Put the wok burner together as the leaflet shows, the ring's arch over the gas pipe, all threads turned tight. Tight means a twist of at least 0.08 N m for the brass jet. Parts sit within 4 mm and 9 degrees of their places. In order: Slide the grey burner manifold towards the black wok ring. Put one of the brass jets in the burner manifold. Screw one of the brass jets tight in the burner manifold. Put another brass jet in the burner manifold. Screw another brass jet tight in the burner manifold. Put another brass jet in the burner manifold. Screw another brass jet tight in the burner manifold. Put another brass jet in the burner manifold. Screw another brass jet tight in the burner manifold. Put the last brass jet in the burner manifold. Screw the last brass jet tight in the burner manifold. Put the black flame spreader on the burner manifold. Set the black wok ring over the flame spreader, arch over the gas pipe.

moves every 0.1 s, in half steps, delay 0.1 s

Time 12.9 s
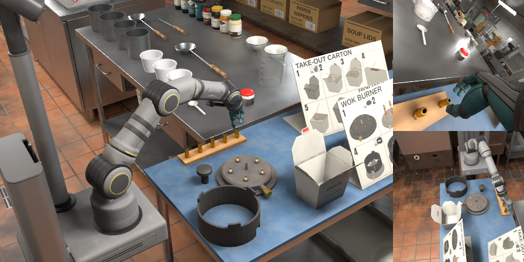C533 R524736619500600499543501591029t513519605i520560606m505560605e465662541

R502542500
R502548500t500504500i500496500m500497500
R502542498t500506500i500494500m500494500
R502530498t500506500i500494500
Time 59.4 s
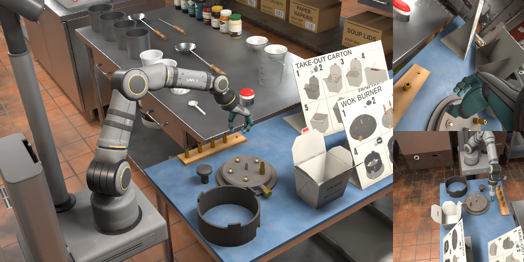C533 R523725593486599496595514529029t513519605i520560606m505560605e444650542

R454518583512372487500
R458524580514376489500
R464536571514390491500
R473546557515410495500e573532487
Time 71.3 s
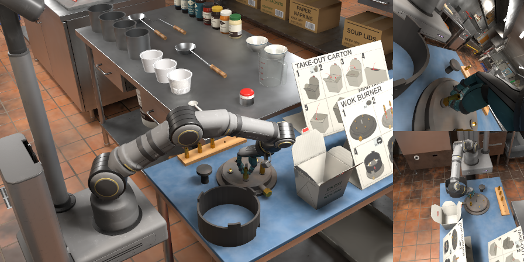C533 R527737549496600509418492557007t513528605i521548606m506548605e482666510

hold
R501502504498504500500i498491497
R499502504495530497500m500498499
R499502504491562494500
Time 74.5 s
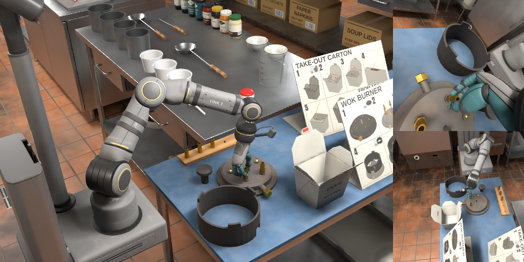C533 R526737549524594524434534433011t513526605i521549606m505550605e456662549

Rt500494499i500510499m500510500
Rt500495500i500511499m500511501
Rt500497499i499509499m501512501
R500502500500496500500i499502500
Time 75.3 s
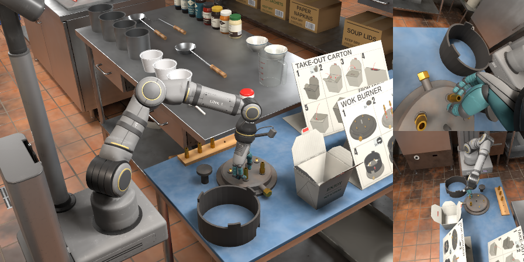C533 R527738549521594527440534427026t513521604i520558605m506560605e456662549

R507500496500350500500
R508498498500340500500
R506500501500338500500
R506500501500336500500
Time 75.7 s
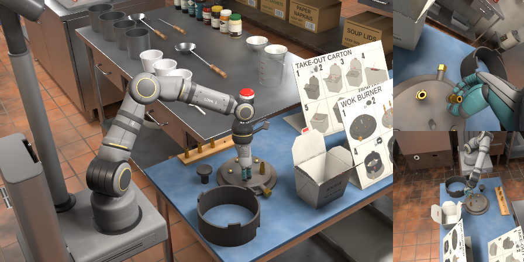C533 R527738549499594535502535406024t513521604i520558605m506558605e452656546

R505500503500336500500
R505498503500336500500
R503498505500336500500
R503498505502336500500
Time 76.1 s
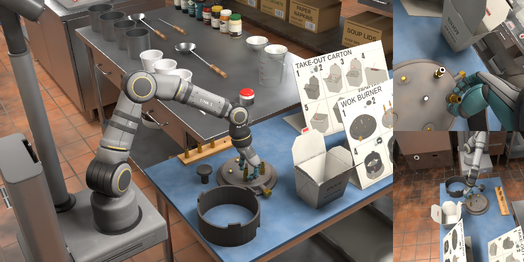C533 R527738549472594522572535441024t513521604i520558605m506558605e451649537

R501498506502336500500
R501498506500336500500
R499498504500336500500e534500450
R499498504500336500500
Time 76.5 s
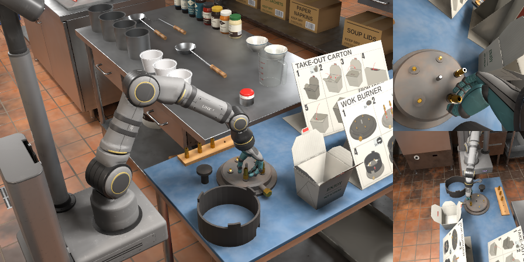C533 R527738549464593498593536507024t513521604i520558605m506558605e455646527

R497498505500334502500
R497498503500334502500
R497498503500334502500
R494500501500334502500
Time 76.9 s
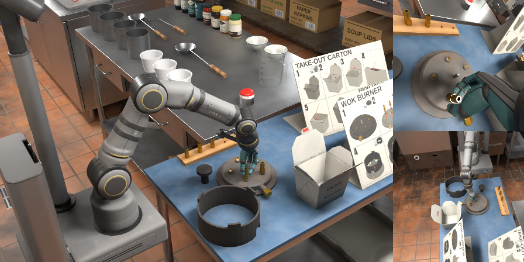C533 R527738549482593468547537580024t513521604i520558605m506558605e460647521

R494500499500336502500
R493500497500336500500
R495500497500336500500
R497500495500338500500
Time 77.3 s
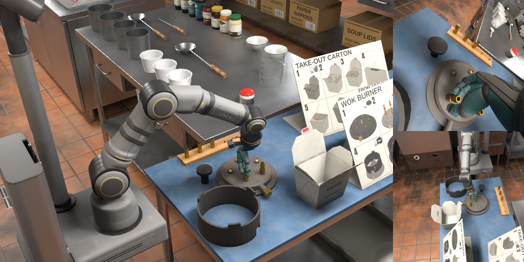C533 R527738549512593465469537587024t513521604i520558605m506558605e467651518

R497500495500358500500
R499500494500382500500t500502500i500498500m500497500
R499498496500420500500t500504500i500496500m500495500
R500500498500454500500i500496500m500495500
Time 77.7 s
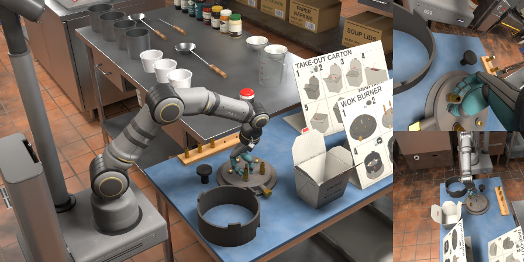C533 R527738549534593484416538540024t513521604i520557605m506557605e470653518

Rt500504500i500496500m500499500
Rt500503500i500501500
R502498498500498500500t500503500i500501500
Rt500503500
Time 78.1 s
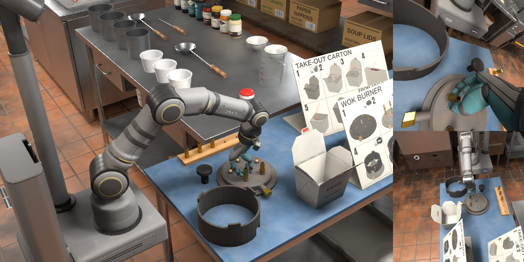C533 R527738549536593491410538523017t513525604i520555605m506554606e470654518

Rt500504500
hold
R500500500500504500500t500501500i500499500m500498499
R500498500500526500500t500504498i499496499m500496498
R500498502500556500500
R502498502500596502500m500496499e489490504
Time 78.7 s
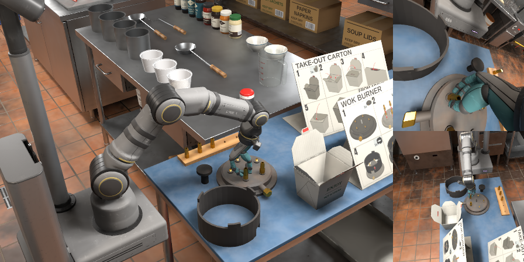C533 R527738549536593490411538524015t513528604i520555605m505555605e470654518

R505498503500628502500t500505499
R505498503502648502500t501506499
R507498503502660500500t502507498i500498500m500496499
R506498501502664500500t502508498i500497500m500495499
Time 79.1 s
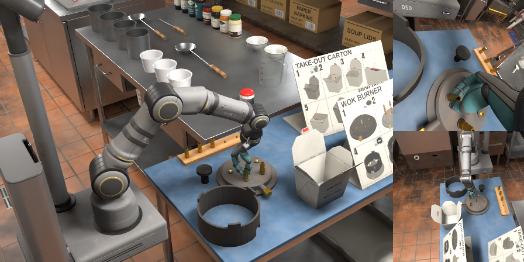C533 R527738549525593472437537569012t512529604i520553605m506554605e469652518

R508498500502664500500t502509497m499494498
R508500498502664500500i500496499
R508500498502664500500t503509497
R505500497502666500500
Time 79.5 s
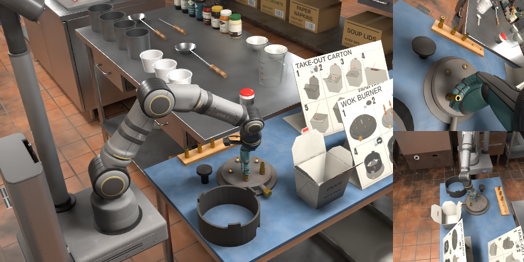C533 R527738549496593464511537592011t512529604i520553605m505553605e464649519

R505500497502666500500
R505498495502664498500
R503498495500664498500
R503498495500664498500
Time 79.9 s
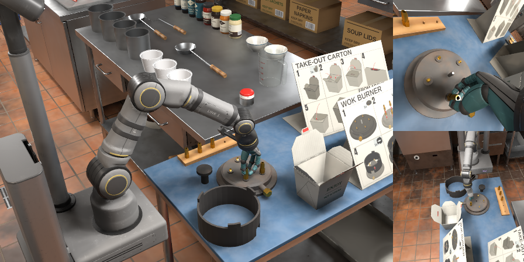C533 R527738549469593480578536551011t513529604i520552605m505552605e457646523

R501500496500664498500e465514569
R501500494498664498500
R499498496498664498500
R499498496498666498500t502510497m501497499
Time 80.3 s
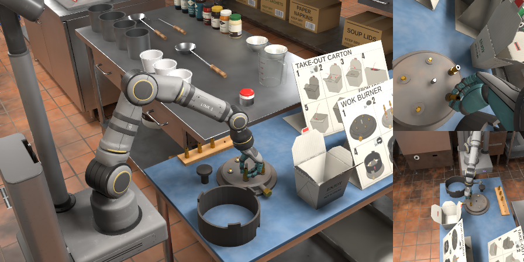C533 R527738549465593511590536475011t512529604i520552605m505552605e452647532

R497498497498666498500
R497498497496666499500
R498500498496664501500
R498500500496664501500
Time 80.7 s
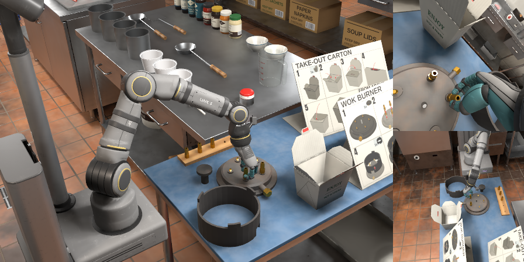C533 R526738549486593533538536415011t511529604i520552605m505552605e450652542

R498500500498660500500
R498500500498642500500t505510497i499498499
R500500500498618500500t504507498m500496499
R502500500500580502500t501502500i500499500m500499500
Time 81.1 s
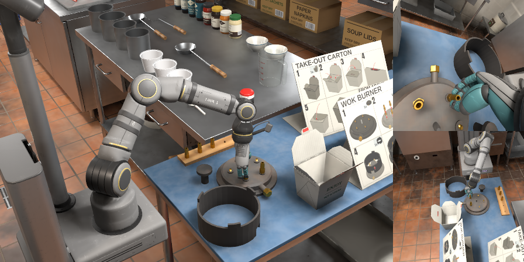C533 R526738549514594531462535414011t511529604i520552605m505553605e454660548

R502500498500548502500t499499500i501500500m500501500
Rt499498500i500501500
Rt500498500i500502500m500502500
Rt501498500i500503500m500503500
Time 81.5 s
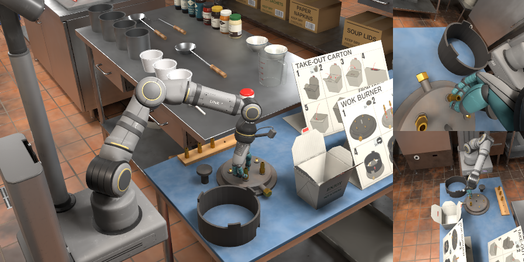C533 R527738549524594524434534433013t510528604i521553605m505554605e456662549

Rt501497500i500503500m500504500
Rm500502500
Rt501496500m500501500
R502500500500496500500i500501500
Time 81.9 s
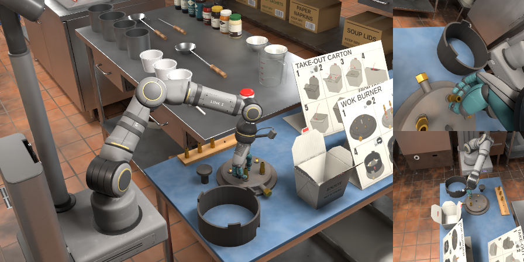C533 R527738549524594524433534434019t511525604i521556605m505557605e457662549

R502498500500472500500t501497500
R503498497500444500500
R503498497500404500500i499501500
R505498497502372500500
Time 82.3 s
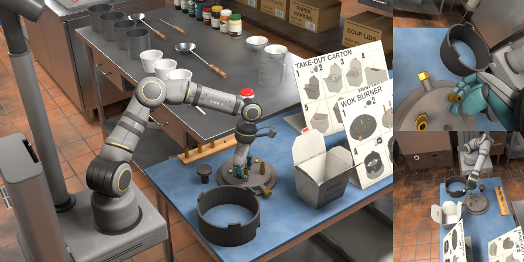C533 R527738549521594526441534427023t512522604i521557605m505557605e456662549

R505498497502350500500e469458478
R506498499502340500500
R506500501500336500500
R506500501500336500500
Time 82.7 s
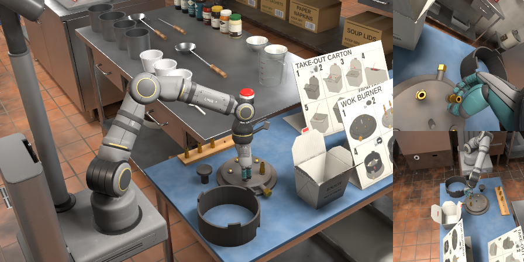C533 R527738549499594535502535406024t512521604i520558605m505557605e452656546

R507500503500336500500
R505498503502336500500
R505498505502336500500
R503498505502336500500
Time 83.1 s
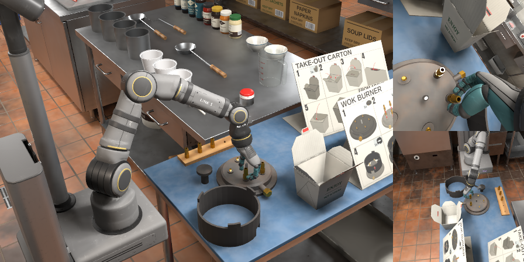C533 R527738549472593522572536441024t512521604i520558605m505557605e451649537

R503498505500336500500
R501498506500336500500
R499496504500334500500
R499496504502334500500
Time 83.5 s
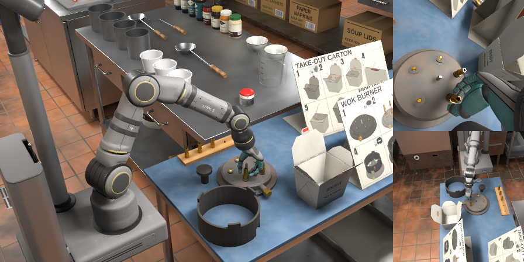C533 R527738549464593493592537517024t512521604i520558605m505557605e455646527

R497496505502334500500
R497498503502336502500
R495500503500336502500
R494500501500336502500e540524487
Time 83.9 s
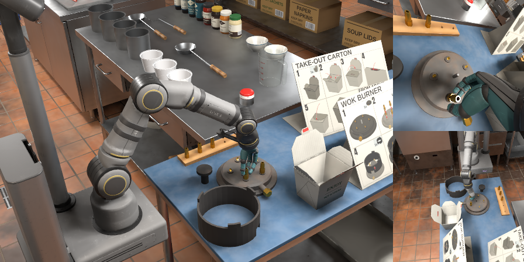C533 R527738549482593468546537581024t512521604i520558605m505557605e461647520

R494500499500334500500
R493498497500334500500
R495500497500334500500
R495498495500340500500
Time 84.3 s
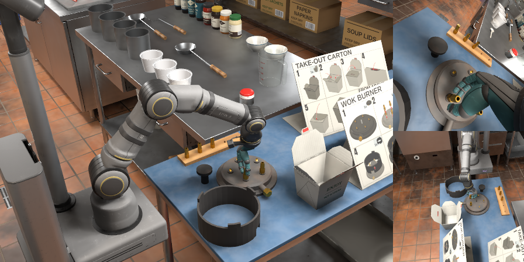C533 R527738549513593465469537587024t512521604i520558605m505557605e466650518

R497498495500358500500
R499498494500384500500t501502500i500499500m500497500
R499500496500420500500t501504500i500497500m500495500
R500500498500454500500m500495500
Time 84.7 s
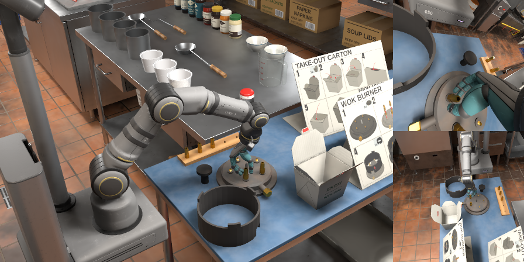C533 R527738549533593482419538546024t512521604i520558605m505557605e470653518

R500500500500478500500t500504500i500496500m500495500
Ri500496501m500500499
Rt500503500i500496500m500501499
Rt500503500i500495500
